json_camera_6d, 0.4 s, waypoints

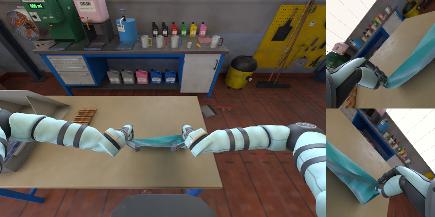R 104 140 596, 1 61 79, 0 -79 61, 0, tips 14 39 102, 18 47 105, 3 41 102. L -154 140 597, -1 62 79, 0 79 -62, 0, tips 12 -33 105, 18 -42 105, 4 -41 105. Base. Head 0 45. Camera 1504, 0 -69 -72
{"right": {"position": [0.104, 0.140, 0.596], "rotation": [-1.000, 0.004, 0.004, 0.000, -0.790, 0.613], "gripper": 0.000, "thumb": [0.014, 0.039, 0.102], "index": [0.018, 0.047, 0.105], "middle": [0.003, 0.041, 0.102]}, "left": {"position": [-0.154, 0.140, 0.597], "rotation": [1.000, 0.008, 0.006, -0.003, 0.787, -0.616], "gripper": 0.000, "thumb": [0.012, -0.033, 0.105], "index": [0.018, -0.042, 0.105], "middle": [0.004, -0.041, 0.105]}, "base": [0.000, 0.000, 0.000], "head": [0.002, 0.785]}

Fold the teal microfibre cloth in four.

{"right": {"position": [0.103, 0.044, 0.602], "rotation": [-1.000, 0.001, 0.007, 0.004, -0.732, 0.682], "gripper": 0.000, "thumb": [0.018, 0.067, 0.084], "index": [0.016, 0.023, 0.092], "middle": [0.004, 0.035, 0.099]}, "left": {"position": [-0.154, 0.043, 0.604], "rotation": [1.000, 0.008, 0.003, -0.003, 0.723, -0.690], "gripper": 0.000, "thumb": [0.018, -0.070, 0.081], "index": [0.015, -0.016, 0.090], "middle": [0.004, -0.028, 0.097]}, "base": [0.000, 0.000, 0.000], "head": [0.001, 0.785]}
